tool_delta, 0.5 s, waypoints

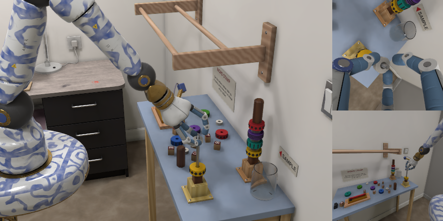R 86 587 971, 62 78 11, 51 -29 -81, 26, tips 0 -23 147, 15 9 145, -20 12 147. Base. Camera 799, -1 46 89, 100 1 0

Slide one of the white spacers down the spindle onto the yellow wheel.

R487493521507487500485t500504499i500500500m504495498 B500500500
